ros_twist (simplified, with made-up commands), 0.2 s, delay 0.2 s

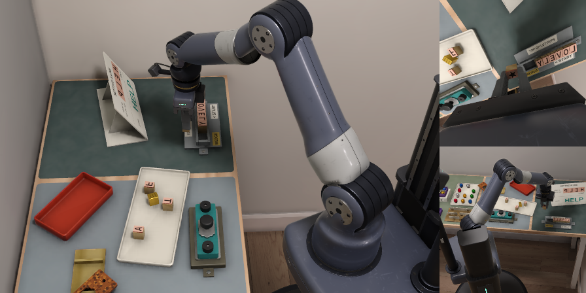R 232 -476 115, 0 1 -100, -52 -85 0, 23. Base. Camera 670 630 1252, -30 -63 -72, -91 42 2

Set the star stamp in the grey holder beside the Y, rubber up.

twist: {linear: {x: -0.083, y: -0.044, z: -0.046}, angular: {x: -0.01, y: 0.02, z: -1.80}}
gripper: {position: 0.013}
cmd_vel: {linear: {x: 0.000, y: 0.000}, angular: {z: 0.00}}
